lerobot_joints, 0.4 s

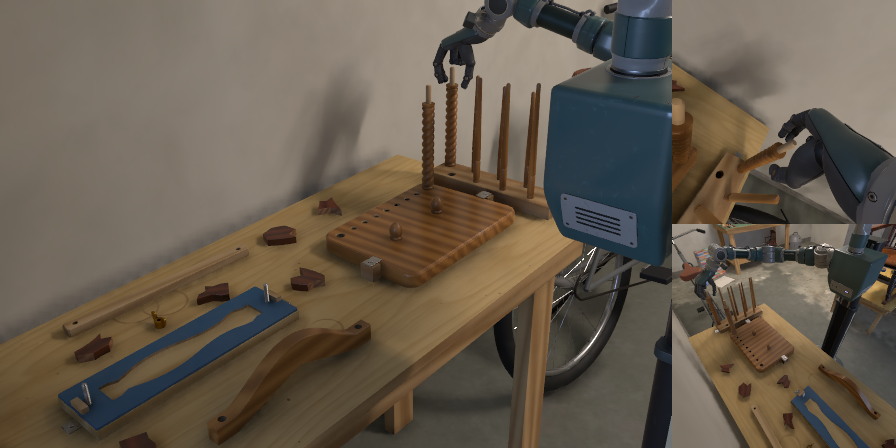R joints 72 63 -55 72 73 -64 5, 655 -444 1044, 7 0 -100, 100 1 7, 44, tips 15 18 124, 24 76 125, 6 77 126, -10 40 66, -21 39 60. Torso joints 698. Base. Camera -337 947 1558, 63 -63 -46, -72 -69 -5
{"j1.pos": 72.1, "j2.pos": 63.2, "j3.pos": -55.5, "j4.pos": 72.3, "j5.pos": 72.9, "j6.pos": -64.0, "j7.pos": 4.8, "grip.pos": 46, "thumb_x.pos": 15.3, "thumb_y.pos": 17.7, "thumb_z.pos": 124.0, "index_x.pos": 23.6, "index_y.pos": 76.4, "index_z.pos": 125.2, "middle_x.pos": 6.3, "middle_y.pos": 76.7, "middle_z.pos": 125.7, "ring_x.pos": -10.1, "ring_y.pos": 40.5, "ring_z.pos": 66.4, "little_x.pos": -21.4, "little_y.pos": 39.0, "little_z.pos": 59.9, "t1.pos": 697.9, "forward.pos": 0.0, "left.pos": 0.0, "turn_left.pos": 0.0}

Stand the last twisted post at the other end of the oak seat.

{"j1.pos": 69.7, "j2.pos": 63.5, "j3.pos": -55.6, "j4.pos": 72.9, "j5.pos": 72.6, "j6.pos": -61.6, "j7.pos": 5.3, "grip.pos": 46, "thumb_x.pos": 15.2, "thumb_y.pos": 17.7, "thumb_z.pos": 124.0, "index_x.pos": 23.7, "index_y.pos": 76.5, "index_z.pos": 125.2, "middle_x.pos": 6.3, "middle_y.pos": 76.7, "middle_z.pos": 125.7, "ring_x.pos": -10.1, "ring_y.pos": 40.8, "ring_z.pos": 66.3, "little_x.pos": -21.1, "little_y.pos": 38.7, "little_z.pos": 60.2, "t1.pos": 698.0, "forward.pos": 0.0, "left.pos": 0.0, "turn_left.pos": 0.0}
